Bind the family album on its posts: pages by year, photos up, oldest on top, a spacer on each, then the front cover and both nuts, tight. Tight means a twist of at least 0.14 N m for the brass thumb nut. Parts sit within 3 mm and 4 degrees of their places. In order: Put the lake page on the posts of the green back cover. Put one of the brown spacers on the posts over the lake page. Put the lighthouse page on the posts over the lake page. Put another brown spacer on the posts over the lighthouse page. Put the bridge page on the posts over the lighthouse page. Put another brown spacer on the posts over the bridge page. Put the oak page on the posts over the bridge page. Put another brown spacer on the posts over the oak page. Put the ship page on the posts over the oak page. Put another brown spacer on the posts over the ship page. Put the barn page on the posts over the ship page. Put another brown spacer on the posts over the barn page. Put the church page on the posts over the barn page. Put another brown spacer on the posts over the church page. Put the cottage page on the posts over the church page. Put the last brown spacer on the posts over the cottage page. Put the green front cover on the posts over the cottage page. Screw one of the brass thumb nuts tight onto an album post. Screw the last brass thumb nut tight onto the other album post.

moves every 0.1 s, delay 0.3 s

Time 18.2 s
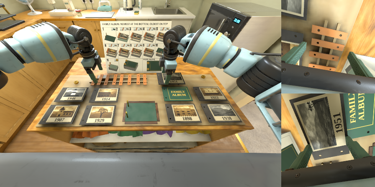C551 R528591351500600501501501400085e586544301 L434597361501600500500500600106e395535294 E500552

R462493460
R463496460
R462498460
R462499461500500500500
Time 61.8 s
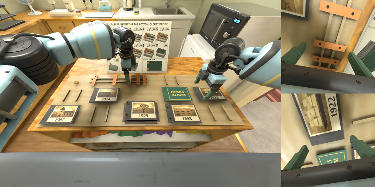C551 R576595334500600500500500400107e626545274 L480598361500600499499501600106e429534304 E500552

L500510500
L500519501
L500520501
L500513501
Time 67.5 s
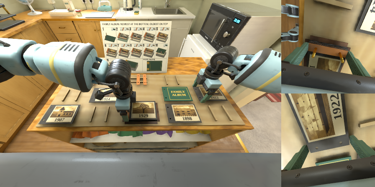C551 R577603335500600500499500400100e626548274 L482602305500600500501500600106e408528299 E500552

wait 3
R499491499 L500488500
R496482499 L499476502
R487479497 L497473506
R476483494 L494479511e494488496
R466486491 L490486522e494492496
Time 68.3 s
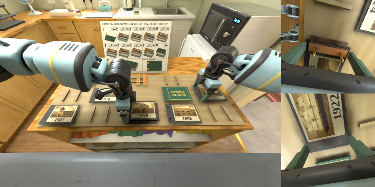C551 R577600335500600500499500400100e625547274 L482599305500600500501500600106e407525298 E500552

R457489488 L486491531
R453491486 L482497539500499500500
R451491486 L479500545
R451491487e477495521 L479503547
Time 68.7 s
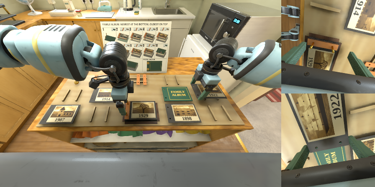C551 R563594331500600500499500400100e621545280 L478591315500600500501500600106e404523296 E500552

R451492487501500500500e473494522 L479504547
R452493486e469495522 L479507546
R451494486e467496521 L479508546
R451496486 L479511546
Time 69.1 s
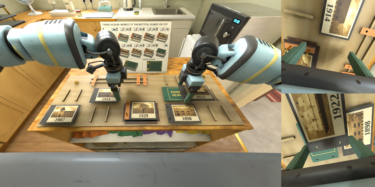C551 R544590325500600500499500400100e610543289 L470591332500600499500501600106e403526296 E500552

R451497486 L481512544
R451498487 L484510535
R450499486501499500500 L489507526501499500500
R451500486 L494503514
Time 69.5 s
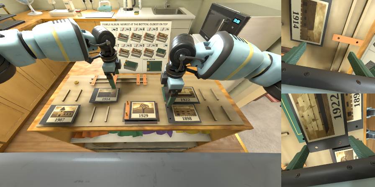C551 R523588319500600500499500400100e595542298 L461595352500600499500501600106e407531299 E500552

R451500486
R450500486
R453500487
R462500489
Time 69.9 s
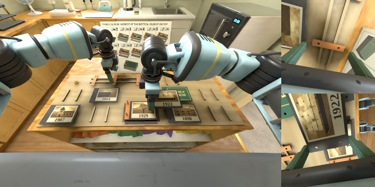C551 R502588312500600500500500400100e575542304 L457598361500600500499500600106e410534300 E500552

R472499492
R486499496 L501500500
R496500499
hold
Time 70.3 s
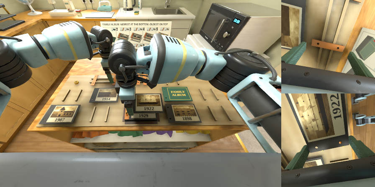C551 R483588307500600500500500400100e559542305 L457598361500600500499500600106e410533300 E500552

hold
R500506500500500499500
R500511499499500498500
R500511499
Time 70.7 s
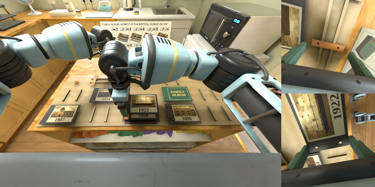C551 R481587306500600500500500400100e558542305 L457598361500600500499500600106e410533300 E500552

R501508500
R501505500
hold
hold
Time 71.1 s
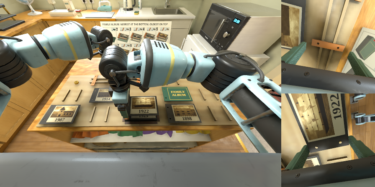C551 R481591306502600499500499400100e557544305 L457598361500600500499500600106e410534300 E500552

hold
R500508500 L500510501
R500515500e500504500 L500519501500501500500
R500518500 L500520500
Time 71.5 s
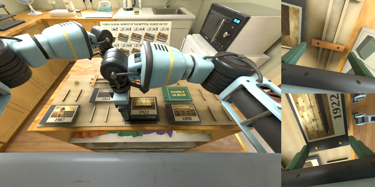C551 R481592306502600499500499400100e558544305 L457598361500600500499500600106e410534300 E500552

R500514500500499500500 L500513500
R500509500 L500508500
R500503500
R500501500
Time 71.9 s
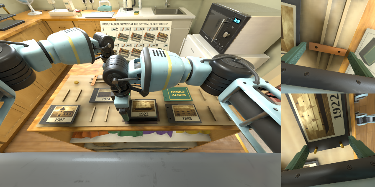C551 R481599306502600499501499400100e558547305 L457606361500600500500500600106e410537301 E500552

R500501500500500500514 L500500500500500500484
R500500500500500500507
hold
hold
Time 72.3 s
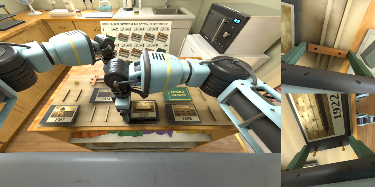C551 R481600306501600499501499400106e558547305 L457606361500600500500500600097e410538301 E500552

hold
L500500500500500500494
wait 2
R500488500
R500476501
R502474505
R504480512
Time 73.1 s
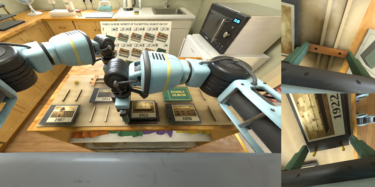C551 R481598306501600499501499400107e558546305 L457606361500600500500500600095e410538301 E500552

R509487524
R514493534
R517498542
R518501546
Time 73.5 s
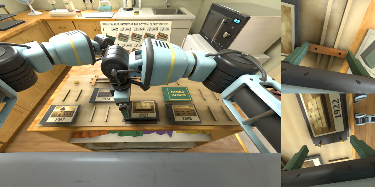C551 R482589310501600499501499400107e559541305 L457606361500600500500500600095e410538301 E500552

R519503547
R519505547
R518507547501500501500
R518508547
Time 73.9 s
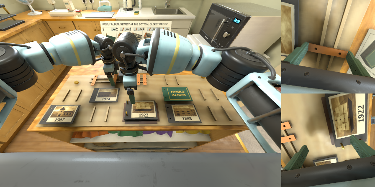C551 R490589331501600499501499400107e562541305 L457606361500600500500500600095e410538301 E500552

R518509546
R517509543
R513508535
R509506526501500501500 L500498500
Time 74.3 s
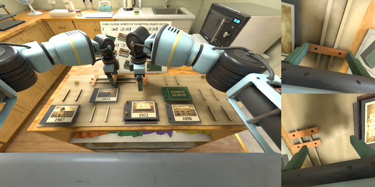C551 R497591349500600499501499400107e560542305 L457606361500600500500500600095e410538301 E500552

R505503514 L501490498
L503481495e497487498
L507478485e494482497
L511480474
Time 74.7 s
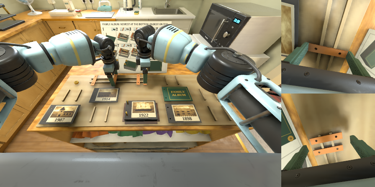C551 R503595362500600499501499400107e554543305 L457605361500600500500500600095e410537301 E500552

L519479464
L524479456
L521486451
L522490450
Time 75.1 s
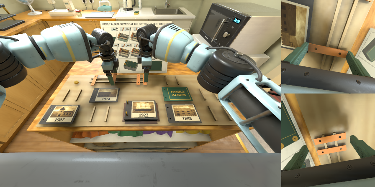C551 R503594363498600500501500400107e555543305 L462595351501600500499500600095e406530298 E500552

R500500500 L523493449
L523495449e502490499
L523498449e505489499
L522500450
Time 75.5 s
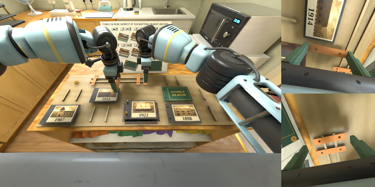C551 R503595363499600500501500400107e554543305 L470591332500600501500499600095e402525296 E500552

L518501458499501501500
L513501470
L507500484
L503500495
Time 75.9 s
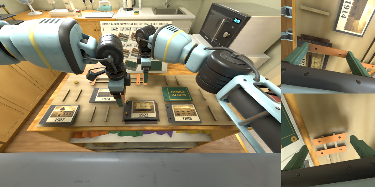C551 R503595363500600500501500400107e554543305 L479589311500600500500500600095e405521296 E500552

hold
hold
L500506500
L500511500
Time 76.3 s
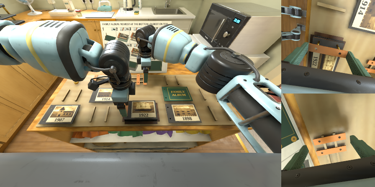C551 R503595363500600500501500400107e554543305 L482589305500600500501500600095e407520297 E500552

L500511500
L500508501
L500505501
hold
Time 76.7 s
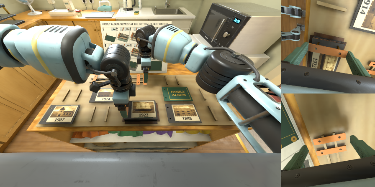C551 R503595363500600500501500400107e554543305 L482593305500600500501500600095e407522297 E500552

hold
hold
L500507500
L500515500
L500517500
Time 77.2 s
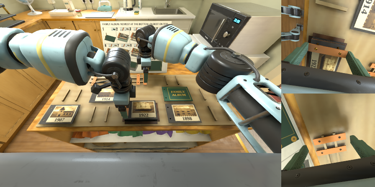C551 R503595363500600500501500400107e554543305 L482594305500600500501500600095e407523298 E500552

L500513500
L499508500
L500504500500500500514
L500501500500500500511
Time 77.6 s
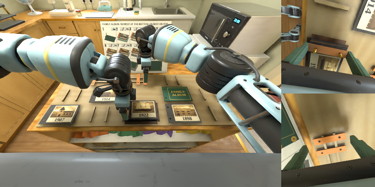C551 R503595363500600500501500400107e554543305 L482600305500600500501500600095e408526298 E500552

hold
hold
L500500500
hold
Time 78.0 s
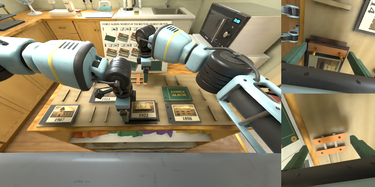C551 R503595363500600500501500400107e554543305 L482601305500600499501501600106e408527299 E500552

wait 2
L499491500
L496483502e496488496
L488483506
L478489511
L468495516
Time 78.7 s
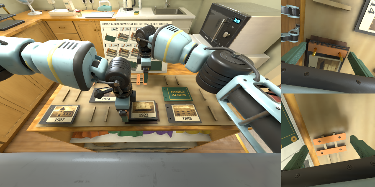C551 R503595363500600500501500400107e554543305 L481597306500600500501500600106e407525298 E500552

L460500520
L456503522500499500500
L456503523e469504482
L455503523e473503482
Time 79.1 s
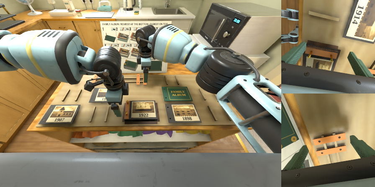C551 R503595363500600500501500400107e554543305 L471595311500600500501500600106e395525292 E500552

L456503522e475504482
L456504522
L457504522
L465504517500499500500
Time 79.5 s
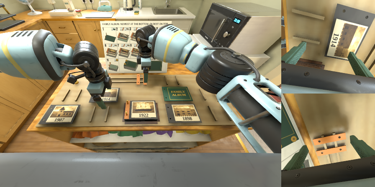C551 R503595363500600500501500400107e554543305 L449596322500600500500500600106e383527285 E500552

L475502513
L488500507
hold
L500500500
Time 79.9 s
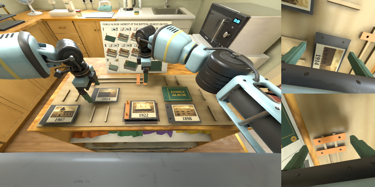C551 R503595363500600500501500400107e554543305 L435598329500600499499501600106e377530280 E500552

hold
L500502500
L500510500
L500518500
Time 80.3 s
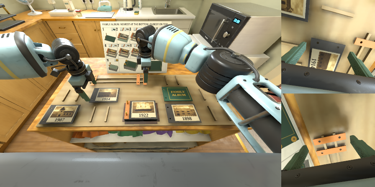C551 R503595363500600500501500400107e554543305 L433598330500600500499500600106e376530279 E500552

L500518500
L500514500
L501508500501501500500
hold
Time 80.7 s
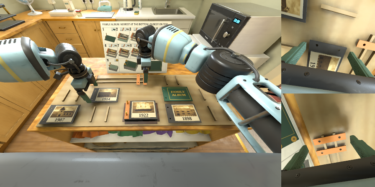C551 R503595363500600500501500400107e554543305 L433604330500600500499500600106e377533280 E500552

L500500500500500500500
hold
L500500500500500500488
hold
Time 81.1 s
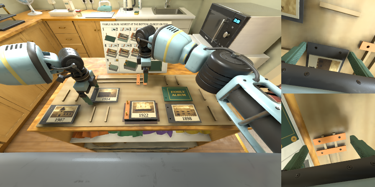C551 R503595363500600500501500400107e554543305 L433606330500600500500500600106e377534280 E500552

hold
hold
hold
hold
hold
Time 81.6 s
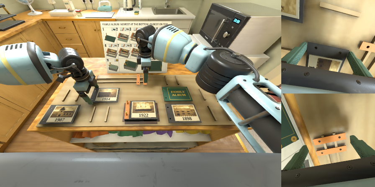C551 R503595363500600500501500400107e554543305 L433606330500600500500500600099e377534280 E500552

L500500500500500500494
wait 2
L500488500e500493499
L501477499e499487497
L504472498e499487497
L507473496e501487499
L514477493
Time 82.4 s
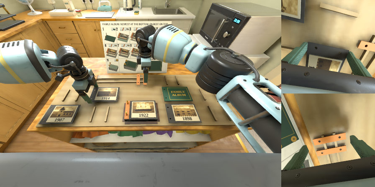C551 R503595363500600500501500400107e554543305 L433601330500600500500500600099e377531279 E500552

L521482490
L527491486
L532495484
L539498480
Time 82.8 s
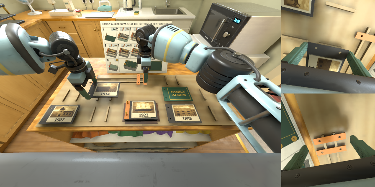C551 R503594363500600500501500400107e554543305 L439591327500600500500500600099e379526280 E500552

L545500478e524492517
L547500477e530491519
L547500476e532494519
L547501476e533494518
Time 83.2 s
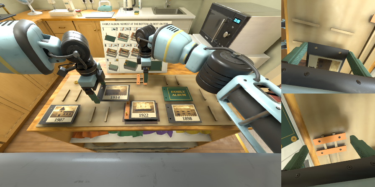C551 R503595363500600500501500400107e554543305 L455590319500600500500500600099e387523286 E500552

L545500477500501499500
L537499482
L526501486
L514500493
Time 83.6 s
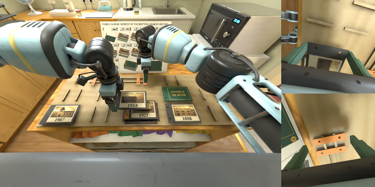C551 R503595363500600500501500400107e554543305 L477590308500600500500500600099e401521294 E500552

hold
hold
hold
L500505501
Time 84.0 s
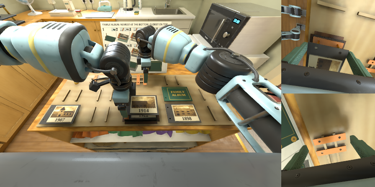C551 R503595363500600500501500400107e554543305 L483590305500600500500500600099e407520297 E500552

L500511501
L500512500
L500508500
L500504500
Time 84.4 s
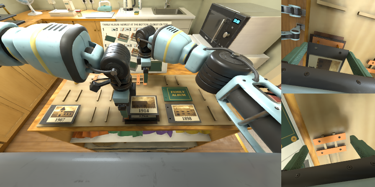C551 R503595363500600500501500400107e554543305 L483593306500600500500500600099e407522297 E500552

hold
hold
hold
R499510499 L500506500
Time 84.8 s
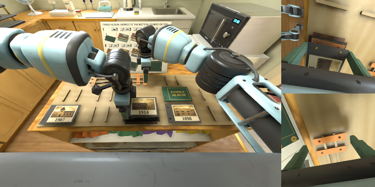C551 R503595363500600500501500400107e554543305 L483595305500600500500500600099e407523298 E500552

R498520497500501500500 L500513500
R499521497 L500515500
R500514499 L500513500
R500508500 L500508500
L500503500
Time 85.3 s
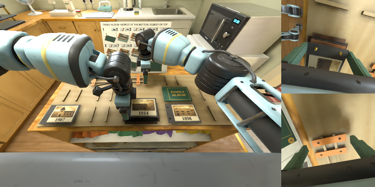C551 R502601362500600500500500400107e554546305 L483599305500600500500500600099e408525298 E500552

hold
R500500500500500500484 L500500500500500500514
L500500500500500500507
hold
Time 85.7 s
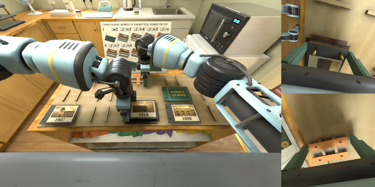C551 R502603362500600500500500400107e554547305 L483601305500600500500500600099e408527299 E500552

hold
hold
R500500500500500500494
hold
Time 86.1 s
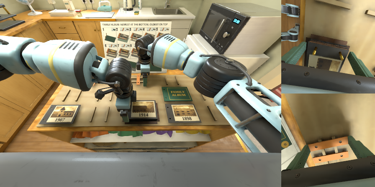C551 R502603362500600500500500400096e554547305 L483601305500600500500500600106e408527299 E500552

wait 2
R500490498 L498491500
R498480495 L494482500e493487495
R495477486 L484482499
R490481475 L471489498
R485482465 L459495498
R481484456 L450500498
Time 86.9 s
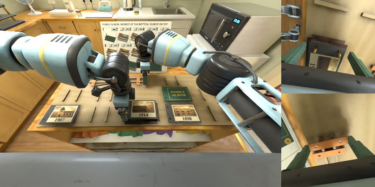C551 R501597359500600500500500400096e557544305 L479595305500600500500500600106e404523296 E500552

R480487452e506497501 L447502498e454504470
R480490450e504496500 L446502498e455504465
R481493450 L446502498e458506463
R480495449 L445503498
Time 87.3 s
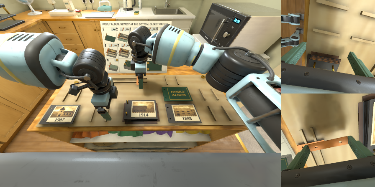C551 R494590341500600501500501400096e563542305 L459595304501600500500500600106e386524286 E500552

R479497449500500500500 L445503498
R479499451 L445503498
R483500459 L445503498
R488500470 L446503498500499501500
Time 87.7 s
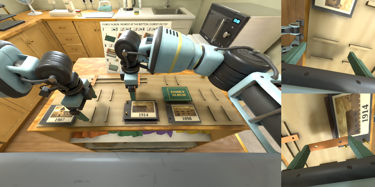C551 R485587317500600501500501400096e562541305 L433596303501600500500500600106e368528268 E500552

R494500485 L446502498
R498500495 L446502498
L445503498
L448503498499500500500
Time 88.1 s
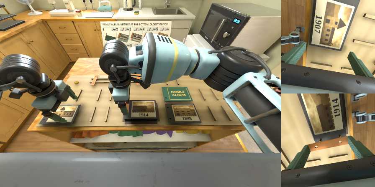C551 R481587306500600500500500400096e558541305 L413597303500600501500499600106e357535249 E500552

L457502498
L469501499
L484501500
L495500500
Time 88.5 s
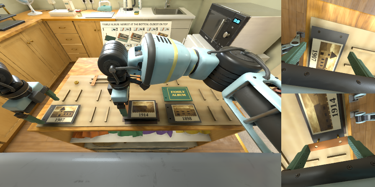C551 R480587306500600500500500400096e558541305 L391598302501600500500500600106e353540235 E500552

hold
hold
R500506500
R499511500
R499512500
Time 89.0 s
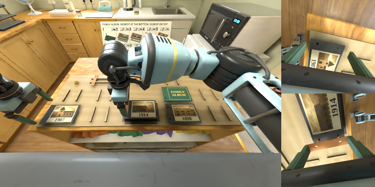C551 R480587306500600500500500400096e558541305 L386598302500600500500500600106e352541232 E500552

R500508500
R500504500
hold
hold
